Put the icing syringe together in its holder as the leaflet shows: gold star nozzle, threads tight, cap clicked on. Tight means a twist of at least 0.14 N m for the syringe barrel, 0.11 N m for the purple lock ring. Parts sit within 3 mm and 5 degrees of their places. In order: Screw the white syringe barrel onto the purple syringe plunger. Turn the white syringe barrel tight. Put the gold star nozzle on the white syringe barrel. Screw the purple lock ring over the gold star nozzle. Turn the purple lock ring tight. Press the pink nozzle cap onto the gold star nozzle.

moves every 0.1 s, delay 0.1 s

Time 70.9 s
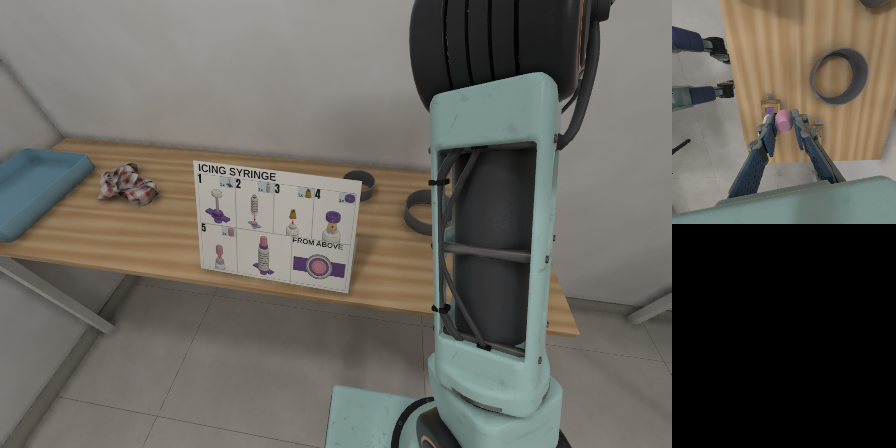C548 R588612365499600500493500600027e529512307

R538495469
R526504478
R514511488
R505509496
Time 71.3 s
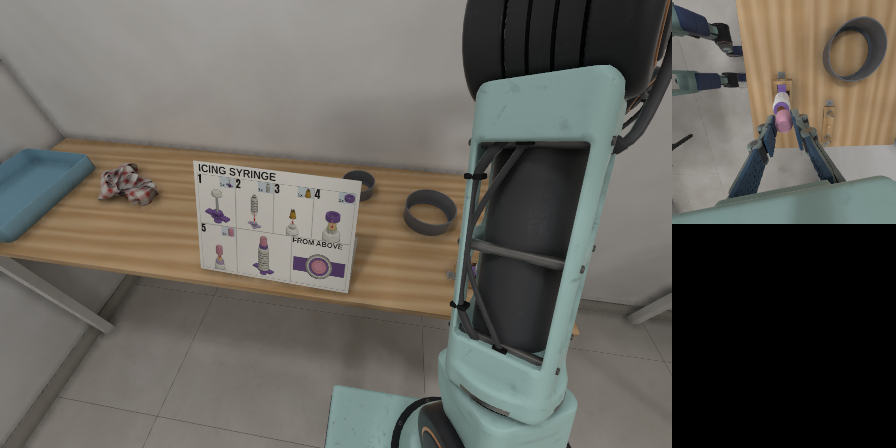C548 R600613355499600500493500600027e535510305

R501504499500500499500
R500500500
hold
R500501500
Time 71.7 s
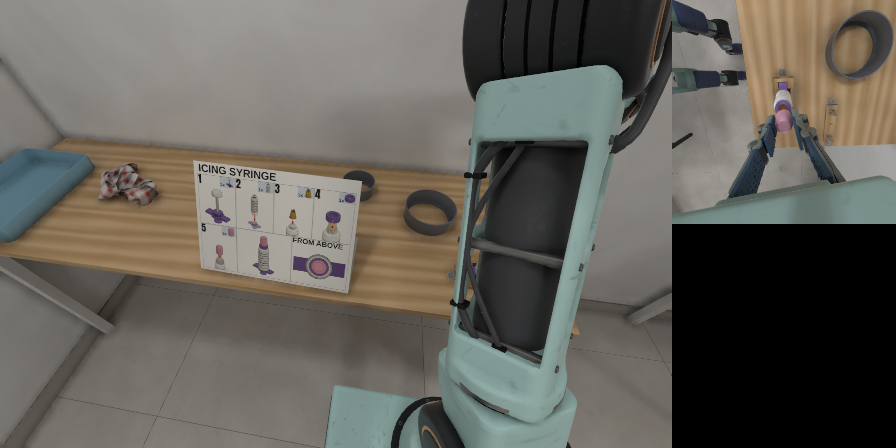C548 R600614354500600500493500600027e535511305

R499508499
R499515499
R499518499
R499518499
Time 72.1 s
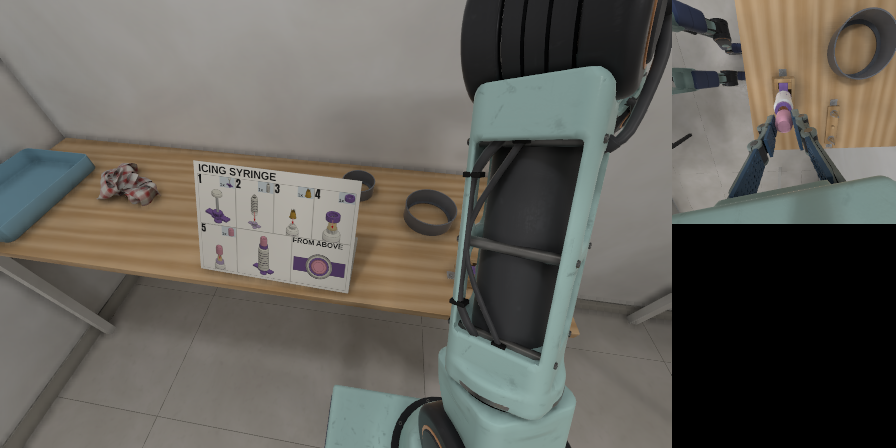C548 R600618354500600500493500600027e535511306

R500515500
R500511500
R500509500
R500507500e498504506
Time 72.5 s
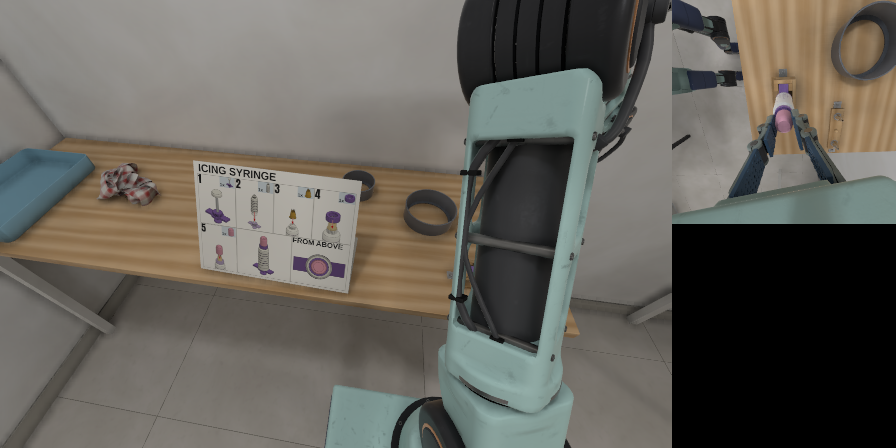C548 R600624354500600500493500600027e536513309

R500506500
R500507500
R500507500
R500506500
R500504500
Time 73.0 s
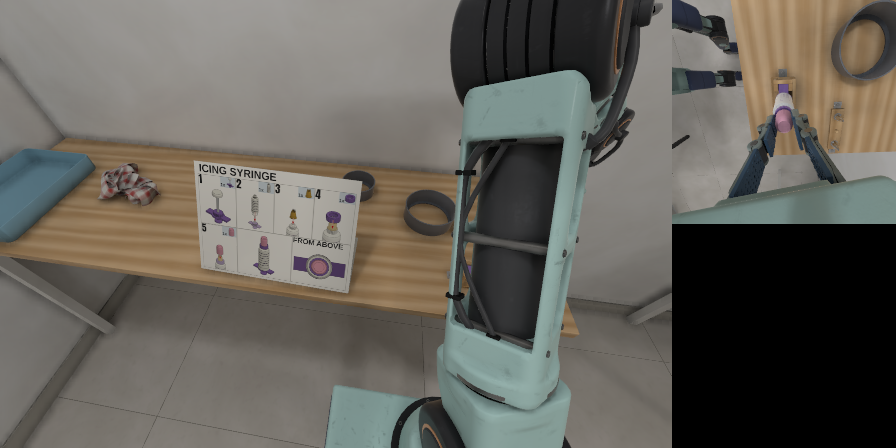C548 R600624354500600501493499600027e536514311

R500500500
R500498500
R500496500
R500496500
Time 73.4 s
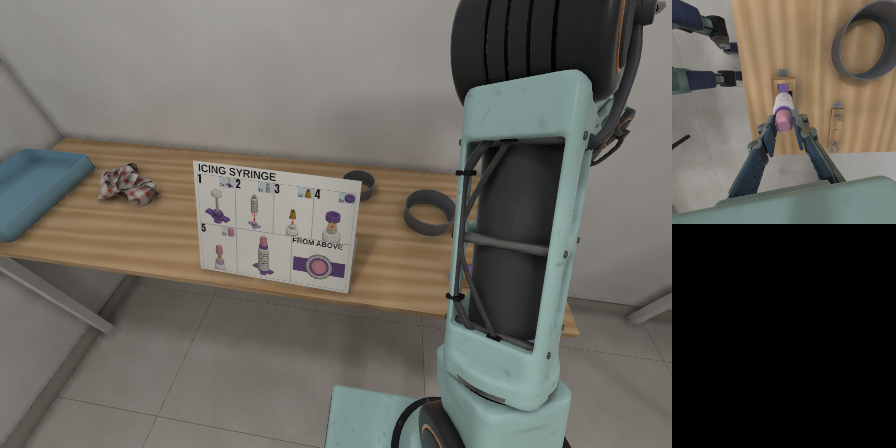C548 R600624354500600500493500600027e535513309

hold
hold
R500501500
R500503500
R500503500
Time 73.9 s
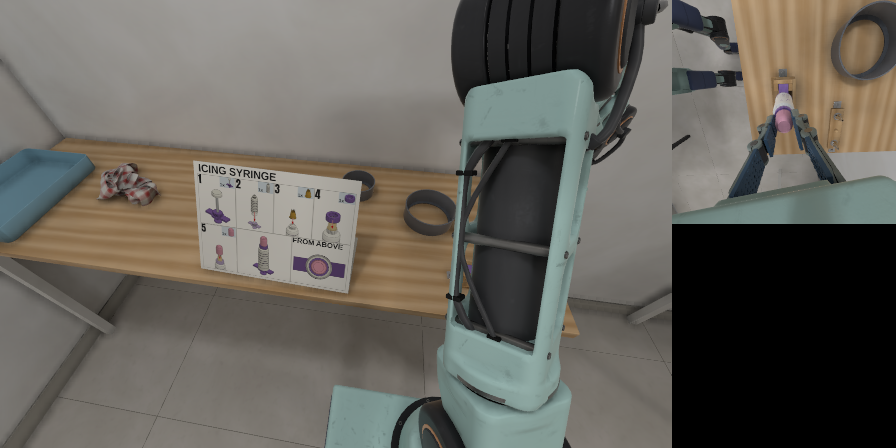C548 R600624354500600500493500600027e535513310

R500502500500500500519
hold
hold
hold
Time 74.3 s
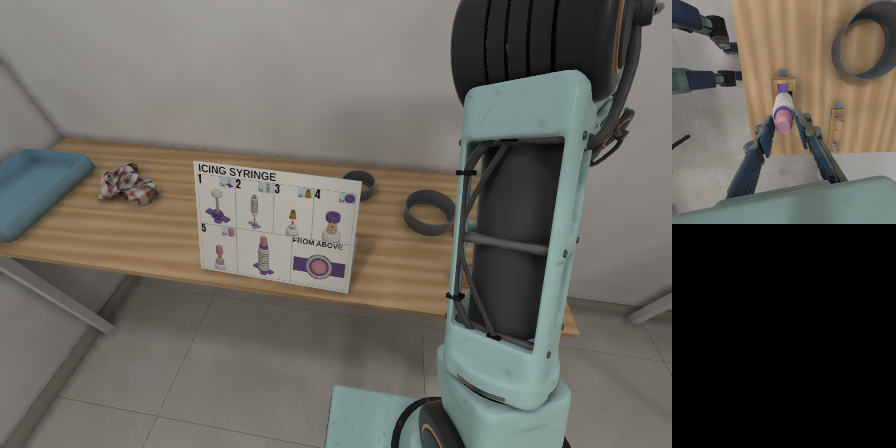C548 R600625354500600500493500600042e535514310

R500498500
R500490500
R500480499
R499469497
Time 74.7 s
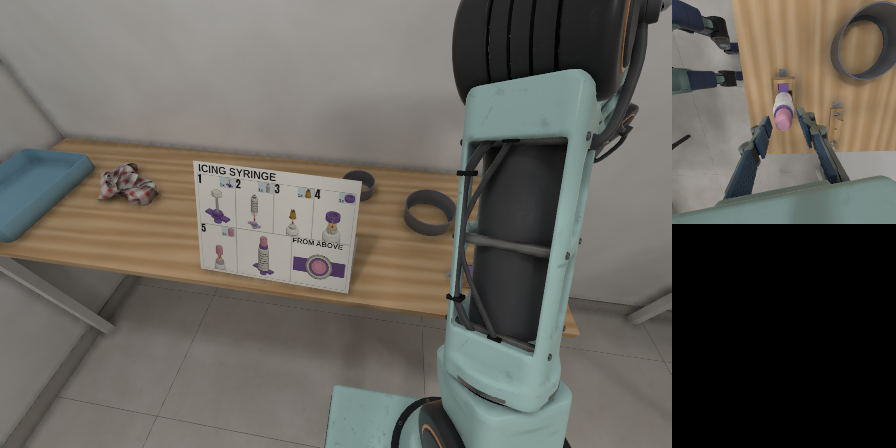C548 R600620354500600500493500600046e535512308

R497463495
R492465487
R488471480
R488480480
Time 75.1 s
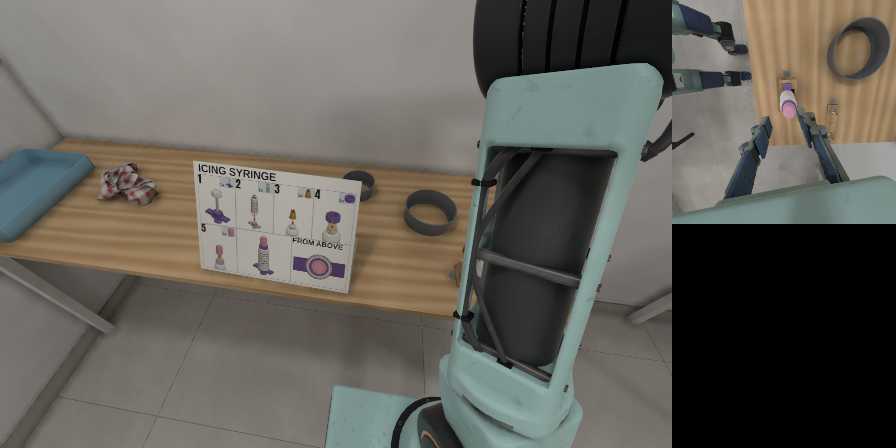C548 R597607350500600501493499600046e534507299

R491488484
R495496492
R498499497499500501500
hold
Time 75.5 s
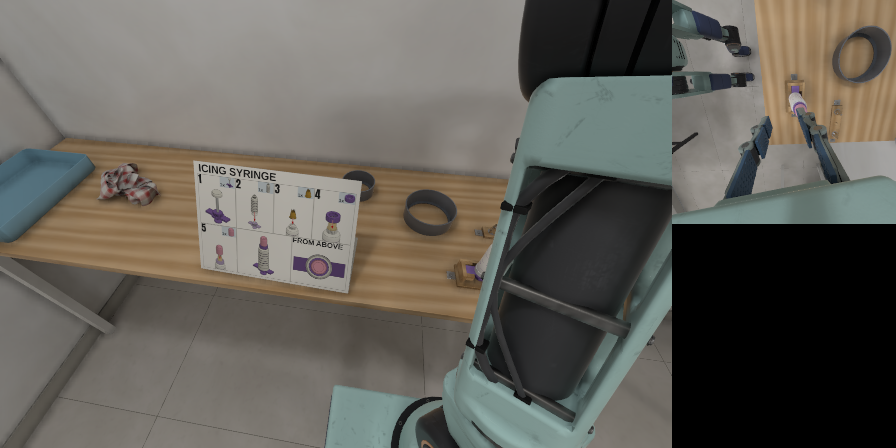C548 R594603344500600500493500600046e533502288

hold
hold
hold
hold
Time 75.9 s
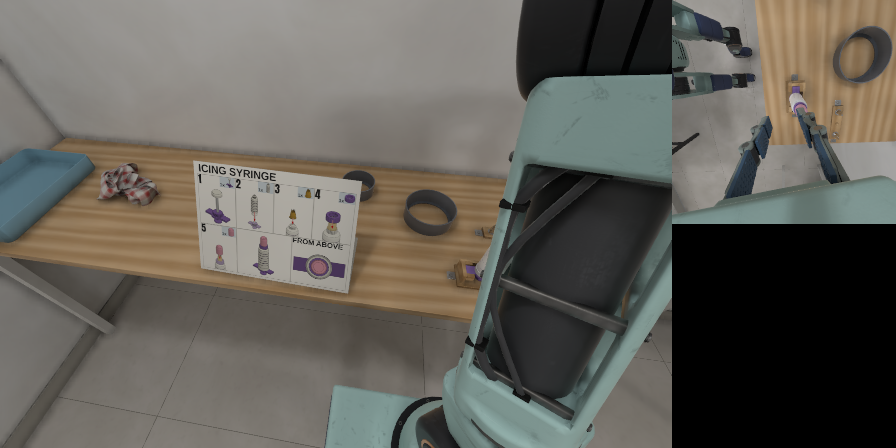C548 R594603344499600500493500600046e533502289

hold
hold
hold
hold
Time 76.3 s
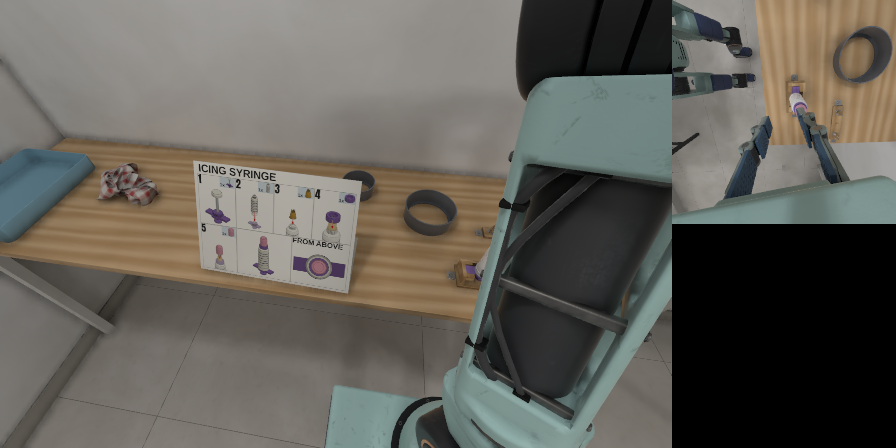C548 R594603344499600500493500600046e533502289

done
